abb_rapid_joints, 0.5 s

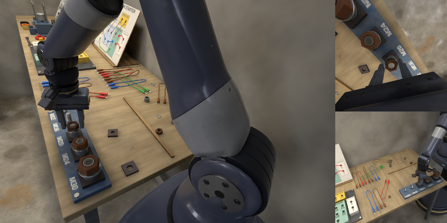R joints -16 42 90 0 47 -138, 498 123 71, 1 0 -100, 45 89 1, 40. Torso joints 550. Base. Camera 14 225 483, 55 -59 -59, -65 -75 15
MoveAbsJ [-15.6,42.5,89.9,0.2,47.1,-137.6], vmax, fine, tool0;
g_MoveTo 40.3;
Set_torso [549.6];
Set_base [0.0,0.0,0.0];

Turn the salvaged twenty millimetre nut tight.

MoveAbsJ [-15.5,42.6,89.7,0.1,47.3,-139.4], vmax, fine, tool0;
g_MoveTo 0.3;
